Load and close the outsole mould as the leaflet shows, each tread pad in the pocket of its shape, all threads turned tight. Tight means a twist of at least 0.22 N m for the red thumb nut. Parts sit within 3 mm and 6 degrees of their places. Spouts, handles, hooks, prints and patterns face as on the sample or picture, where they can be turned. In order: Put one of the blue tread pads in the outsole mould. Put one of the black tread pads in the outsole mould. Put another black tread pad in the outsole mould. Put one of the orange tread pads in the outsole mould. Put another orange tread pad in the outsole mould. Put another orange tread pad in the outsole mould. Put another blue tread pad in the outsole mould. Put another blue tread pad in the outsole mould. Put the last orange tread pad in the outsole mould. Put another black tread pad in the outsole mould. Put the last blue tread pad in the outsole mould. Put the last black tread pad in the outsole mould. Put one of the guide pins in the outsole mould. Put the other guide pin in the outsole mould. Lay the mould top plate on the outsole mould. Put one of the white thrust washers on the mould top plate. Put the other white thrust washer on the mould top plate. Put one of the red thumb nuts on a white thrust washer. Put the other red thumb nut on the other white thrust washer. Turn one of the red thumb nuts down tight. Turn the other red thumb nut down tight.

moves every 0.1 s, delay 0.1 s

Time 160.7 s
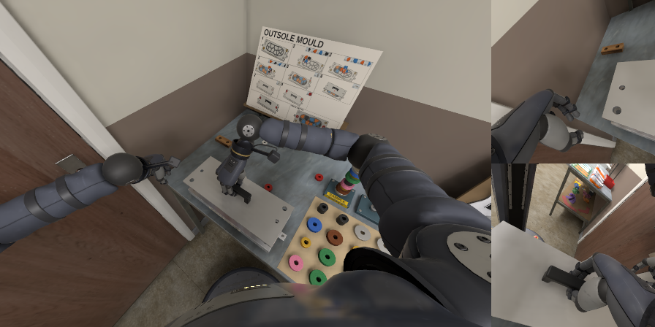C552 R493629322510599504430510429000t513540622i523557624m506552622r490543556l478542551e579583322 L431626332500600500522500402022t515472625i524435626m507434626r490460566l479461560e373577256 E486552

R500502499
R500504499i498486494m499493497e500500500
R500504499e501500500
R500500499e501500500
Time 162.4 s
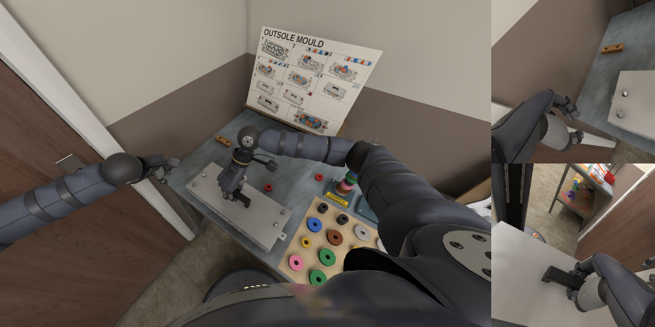C552 R493639322510599504429510430000t513540622i524556624m506552623r490543556l478542551e579586320 L431626332500600500522500402022t515472625i524435626m507434626r490460566l479461560e373577256 E486552

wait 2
R500501499t502512496i499494498m500497499
Rt500499500i500499500m500499500
Rt500498500i500502500m500502500
Rt500498500i500503500m500503500
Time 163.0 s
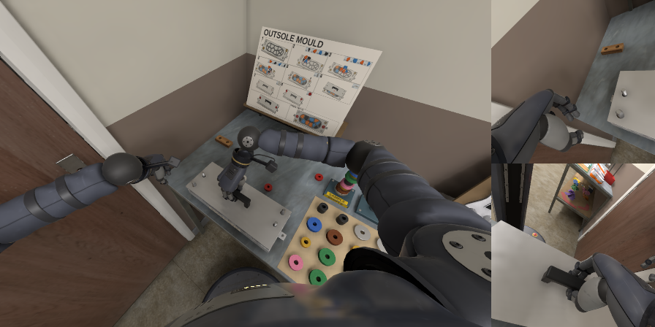C552 R493639322510599505429510430002t513538623i525557624m506553623r490543556l478542551e579587320 L431626332500600500522500402022t515472625i524435626m507434626r490460566l479461560e373577256 E486552

Rt500497500i500504500m500504500
Rt501492501i500509501m500510501r500499502l500499501
Rt501484501i500514501m500516502r500496504l500498505
Rm500515502r500499507l500499504
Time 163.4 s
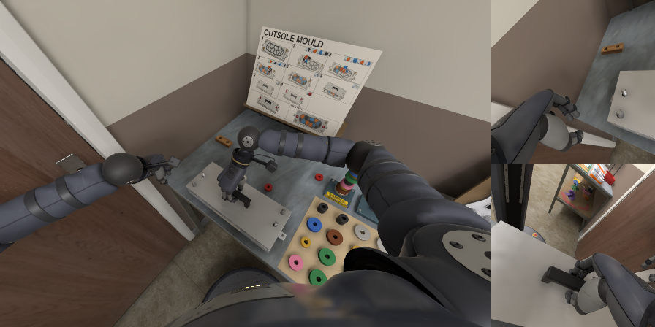C552 R493639322510599504429510430014t514532623i524563625m506560624r490542557l478541551e579587320 L431626332500600500522500402022t515472625i524435626m507434626r490460566l479461560e373577256 E486552

Rt501491501r500499506l501498504 L500499500
Ri499502500m500504500r500499506l501499504
Rm500502500r500500507l501499504
Rr499500508
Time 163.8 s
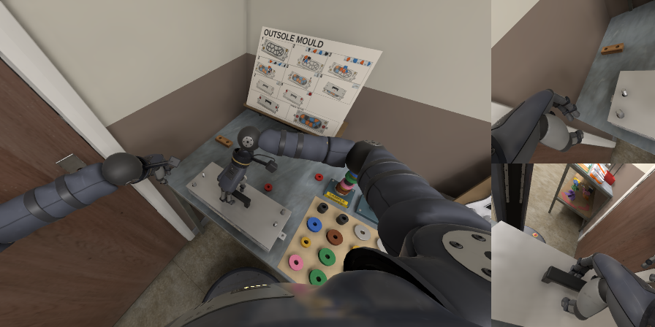C552 R493639322510599504429510430037t515521624i524573625m506572625r490540564l479539557e579587320 L431626332500600500522500402022t515472625i524435626m507434626r490460566l479461560e373577256 E486552

hold
R500500500l500500501
Rr500500503
R500500500
hold
R500500500
R500498500r500500499
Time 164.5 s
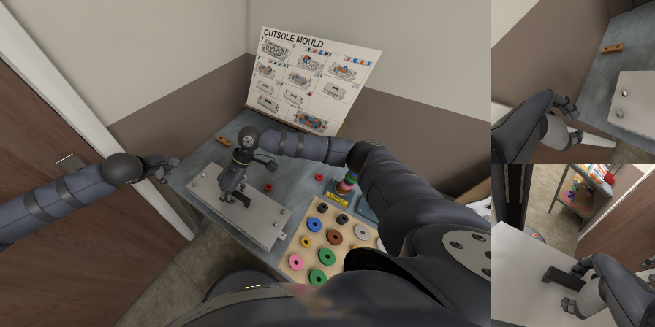C552 R493639322510599504429510430038t515521624i523573625m506573625r490540572l479539560e579586320 L431626332500600500522500402022t515472625i524435626m507434626r490460566l479461560e373577256 E486552

R500494500r501500498
R500486500r501500497
R500478500r500500498
R500476499r500501496
